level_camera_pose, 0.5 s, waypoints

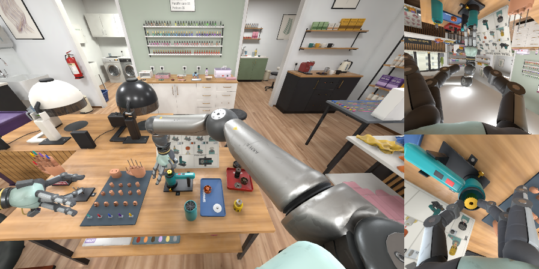R -179 599 475, 1 100 0, -72 0 -69, 22, tips 0 -23 145, 23 84 143, 0 17 147, -23 77 145. L -452 443 290, 78 34 52, -55 0 83, 44, tips 0 31 145, 23 -101 131, 0 -30 147, -23 -101 131. Base. Head -24 36. Camera 736, 0 59 80, 100 0 0
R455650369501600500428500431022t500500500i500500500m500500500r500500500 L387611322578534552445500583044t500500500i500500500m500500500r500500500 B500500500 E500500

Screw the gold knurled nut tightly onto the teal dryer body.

R455650369501600500404501528004t500516494i500504497m500478491r500501500 L387611322578534552445499583044i500498498r500498498 E501500
